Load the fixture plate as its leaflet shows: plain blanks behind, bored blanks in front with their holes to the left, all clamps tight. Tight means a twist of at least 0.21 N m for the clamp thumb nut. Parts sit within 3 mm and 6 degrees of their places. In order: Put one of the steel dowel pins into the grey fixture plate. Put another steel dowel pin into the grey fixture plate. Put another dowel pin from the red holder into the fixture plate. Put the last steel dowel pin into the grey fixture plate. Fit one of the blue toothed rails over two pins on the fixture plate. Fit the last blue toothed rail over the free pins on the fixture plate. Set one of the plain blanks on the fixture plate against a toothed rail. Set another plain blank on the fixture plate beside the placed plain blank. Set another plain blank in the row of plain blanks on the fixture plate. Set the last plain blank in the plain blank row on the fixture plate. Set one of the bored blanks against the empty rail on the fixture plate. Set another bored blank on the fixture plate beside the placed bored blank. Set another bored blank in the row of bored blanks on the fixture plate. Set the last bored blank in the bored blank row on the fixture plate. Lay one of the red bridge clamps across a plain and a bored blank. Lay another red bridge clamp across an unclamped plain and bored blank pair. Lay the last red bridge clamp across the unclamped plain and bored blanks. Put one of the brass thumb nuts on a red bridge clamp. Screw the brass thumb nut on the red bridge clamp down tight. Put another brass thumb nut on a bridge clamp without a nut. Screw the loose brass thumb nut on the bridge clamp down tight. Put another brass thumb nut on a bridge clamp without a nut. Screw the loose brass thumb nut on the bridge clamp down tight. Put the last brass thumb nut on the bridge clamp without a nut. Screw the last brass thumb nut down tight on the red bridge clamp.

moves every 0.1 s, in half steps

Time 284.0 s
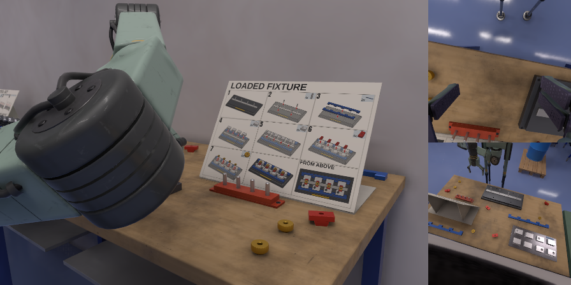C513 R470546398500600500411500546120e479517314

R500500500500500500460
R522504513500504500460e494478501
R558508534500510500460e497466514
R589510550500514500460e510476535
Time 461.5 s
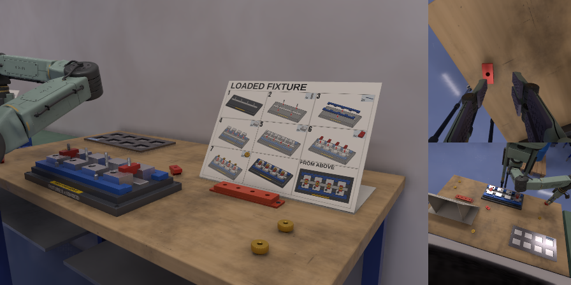C513 R322557528500600500590500543042e408510496

B490498518
hold
hold
hold
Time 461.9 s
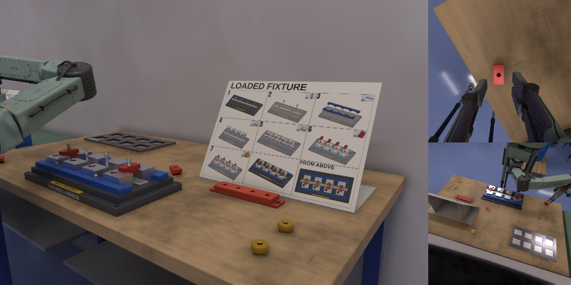C513 R319557527500600500590500544042e403510496

hold
hold
hold
R499524498
R499546498
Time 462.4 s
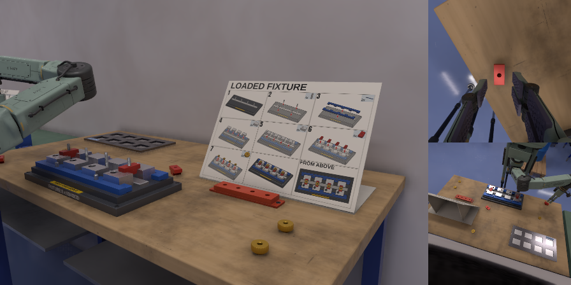C513 R319559527500600500590500545042e403511497

R500554498
R500546500
R500536500
R500524500500500500486
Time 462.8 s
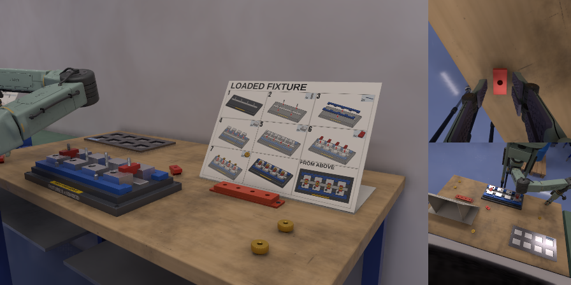C513 R319569526500600500590500545042e404516498

R500514500
R500508500
hold
hold
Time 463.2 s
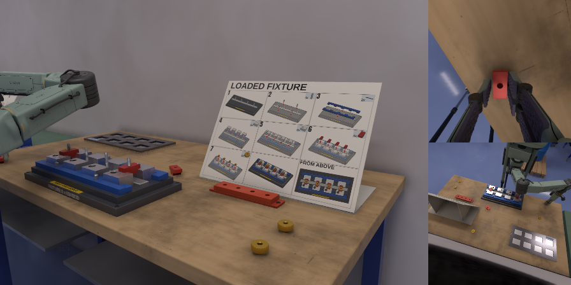C513 R319571526500600500590500545028e404516498

R500500500500500500472
hold
hold
hold
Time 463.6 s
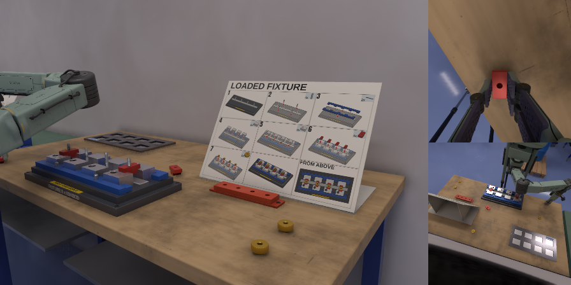C513 R319571526500600500590500545024e404516498

R500498500
R500486500
R500470500
R500454500
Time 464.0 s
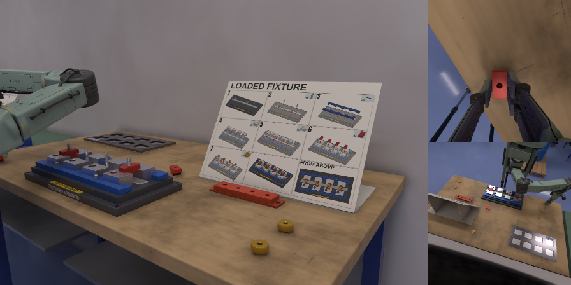C513 R319568526500600500590500545023e404515498

R500448500
R498464500
hold
hold
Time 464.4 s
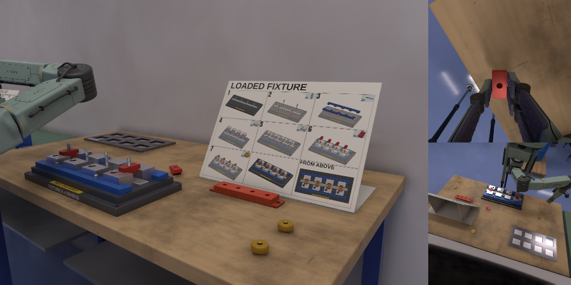C513 R319561526500600500590500545023e403512497

hold
R533490483500510500500
R568482465500522500500
R594476450500530500500
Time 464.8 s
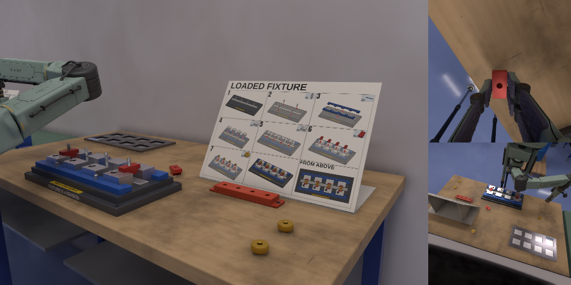C513 R325559523500600500593500537023e410510493

R599474445498534500500e593490437
R604474442498536500500
R606474443498536500500
R608472441498538500500
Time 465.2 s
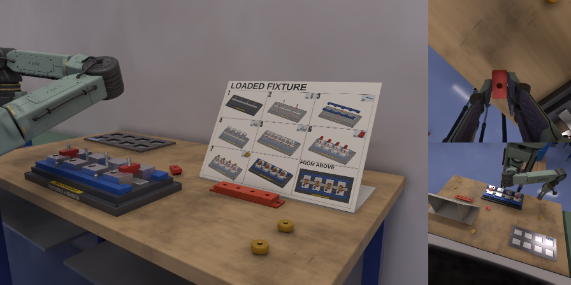C513 R347554511499600501599501513023e430508477

R608472441498538500500
R608474441499536498500e573502398
R606474441499536498500
R606472441498538500500
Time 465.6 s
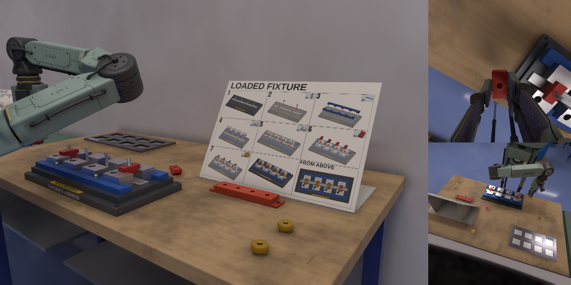C513 R369548499500600501599501486023e446508455

R604474442498536500500
R606480443496536499500e538506373
R608484441496538499500e525494356
R611486440498538500500e512490345
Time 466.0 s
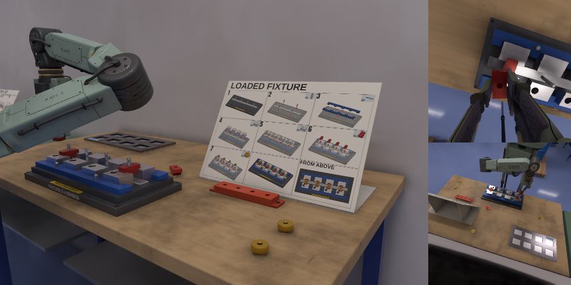C513 R392544486499600500592501460023e455509427

R606488441500536498500e496490349
R592492450499532498500e491500381
R573496460498526500500e485496406
R540506477498514500500e483486441
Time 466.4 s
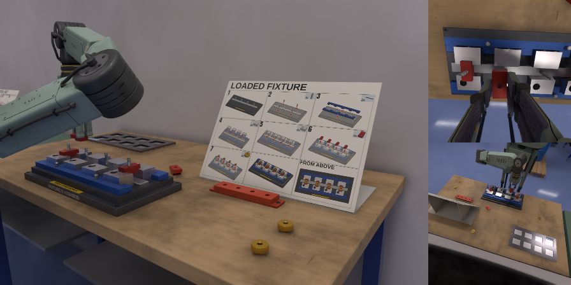C513 R411542476499600500580501440023e454508400

R514516491e487484468
R500514500e494492490
Re499496498
hold
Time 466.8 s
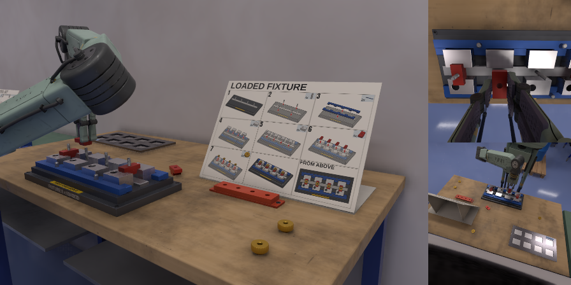C513 R413545475500600500579500438023e452506396

hold
R500506498
R500510498
R500516498
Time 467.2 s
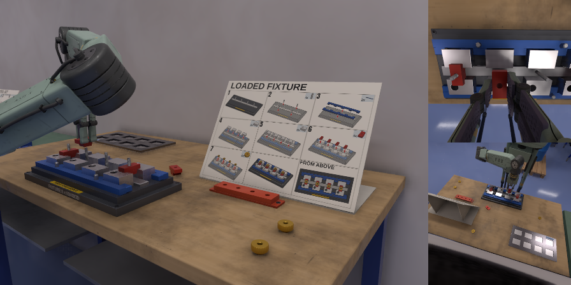C513 R413546474500600500579500438023e452507396

R500524500
R500534500
R500540500
R500536500
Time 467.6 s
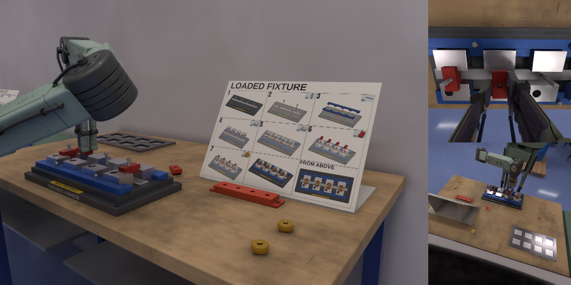C513 R413553474500600500579500438023e453510396

R500526500
R500516500
R500508500
R500504500
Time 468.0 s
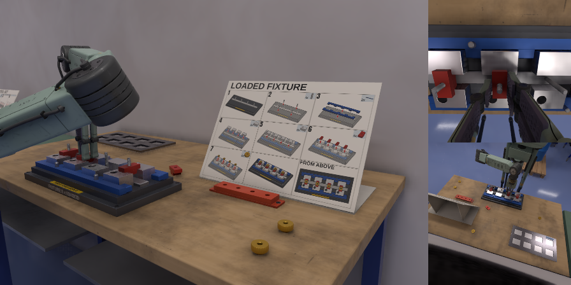C513 R413557474500600500579500438023e453511395

hold
hold
R500502500500500500515
hold
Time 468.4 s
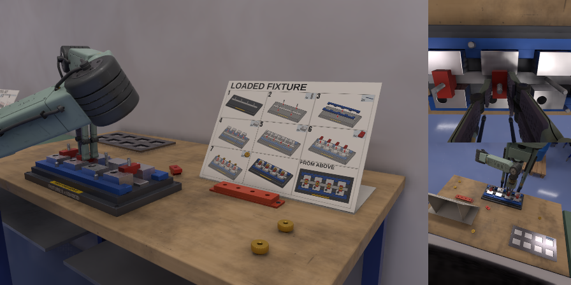C513 R413557474500600500579500438025e453511395

hold
hold
hold
hold
R500498500
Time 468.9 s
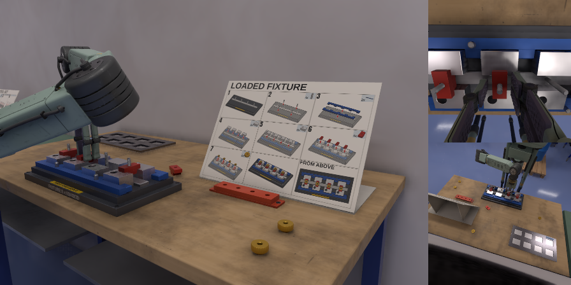C513 R413557474500600500579500438039e453511395

hold
R500496500
R500494500
R502476500
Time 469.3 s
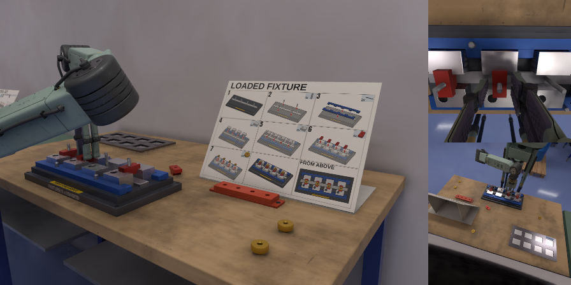C513 R413556474500600500579500438039e453511395

R504446501
R518438504500490500503
R543460508500476500500
R574490515500460500500e504516493
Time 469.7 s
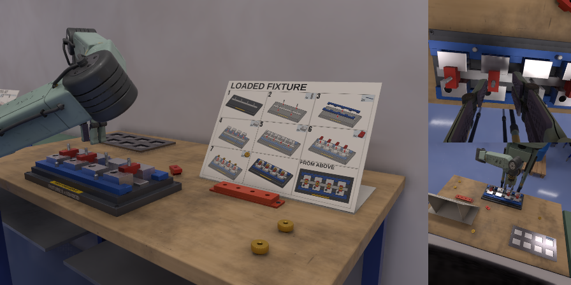C513 R419546476500600500585500448042e453509396

R601514524500446500500e497504485
R617524527500436500500e500508490
R625528527500432498500e502510499
R625530527500434498500e503506505
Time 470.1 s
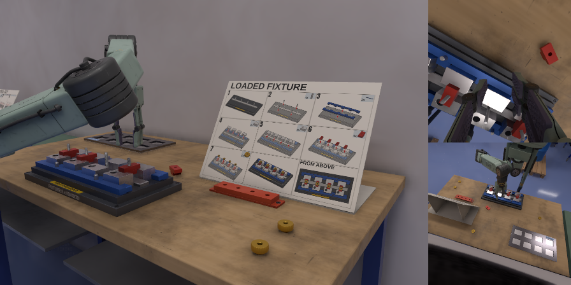C513 R444551481499600500600501491042e453512394

R621528526500434498500e507510514
R617530525500436498500e513524522
R608534523500442498500e511516523
R582542519501456496500e505504515
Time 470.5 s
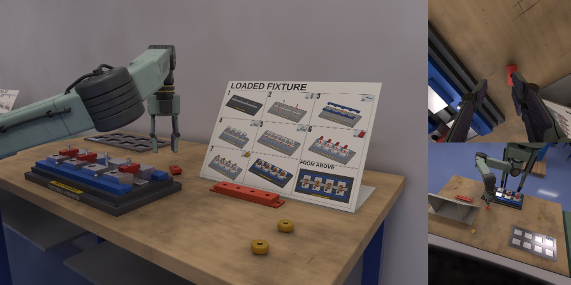C513 R468558486498600499594502535042e455515398

R549556511503472497500e505514505
R519552505
R506528501500496498500
hold
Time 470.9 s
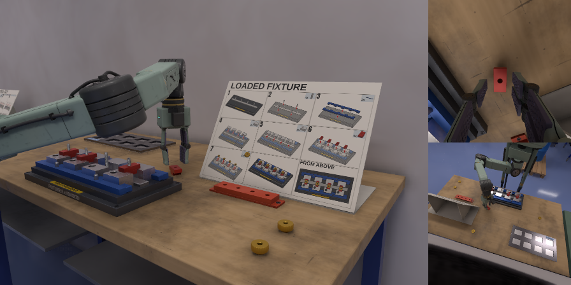C513 R472566487499600500590501543042e456518399

hold
hold
R502510500
R502520500
